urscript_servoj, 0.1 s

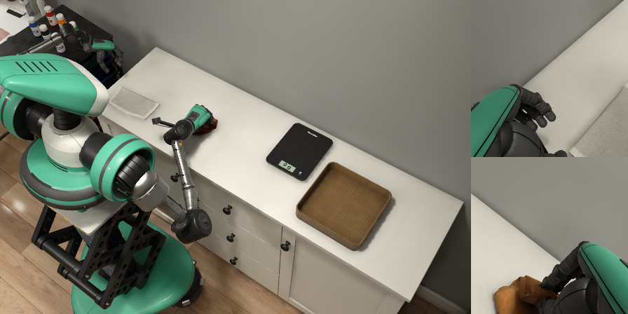R joints 15 36 -37 128 -14 -61 52, 496 -103 849, 46 6 -88, 88 8 47, 1, tips 15 32 124, 21 49 125, 5 49 127, -12 47 122, -28 49 110. L joints 4 75 8 120 81 -64 15, 459 305 937, -7 -17 -98, -96 28 2, 40, tips 15 -19 124, 21 -74 125, 4 -74 125, -13 -75 122, -28 -77 109. Torso joints 229. Base. Camera -383 -978 2328, 45 37 -82, 59 -81 -5
servoj([0.2537, 0.6319, -0.6534, 2.2342, -0.2418, -1.0578, 0.9136]) # right
rq_move(251) # right
set_thumb([0.015, 0.032, 0.124]) # right
set_index([0.021, 0.049, 0.125]) # right
set_middle([0.005, 0.049, 0.127]) # right
set_ring([-0.012, 0.047, 0.122]) # right
set_little([-0.028, 0.049, 0.110]) # right
servoj([0.0754, 1.3090, 0.1388, 2.0941, 1.4055, -1.1083, 0.2573]) # left
rq_move(148) # left
set_thumb([0.015, -0.019, 0.124]) # left
set_index([0.021, -0.074, 0.125]) # left
set_middle([0.004, -0.074, 0.125]) # left
set_ring([-0.013, -0.075, 0.122]) # left
set_little([-0.028, -0.077, 0.109]) # left
set_torso([0.229])
set_base([0.000, 0.000, 0.0000])

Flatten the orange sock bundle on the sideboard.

servoj([0.2708, 0.6323, -0.6504, 2.2360, -0.1983, -1.0866, 0.8928]) # right
rq_move(255) # right
set_thumb([0.016, 0.039, 0.121]) # right
set_index([0.021, 0.052, 0.125]) # right
set_middle([0.004, 0.055, 0.126]) # right
set_ring([-0.013, 0.058, 0.123]) # right
set_little([-0.030, 0.058, 0.111]) # right
servoj([0.0803, 1.3074, 0.1191, 2.1016, 1.3912, -1.0980, 0.2691]) # left
rq_move(165) # left
set_thumb([0.015, -0.026, 0.123]) # left
set_index([0.021, -0.071, 0.125]) # left
set_middle([0.004, -0.072, 0.125]) # left
set_ring([-0.013, -0.072, 0.122]) # left
set_little([-0.028, -0.074, 0.109]) # left
set_base([0.000, 0.000, 0.0001])
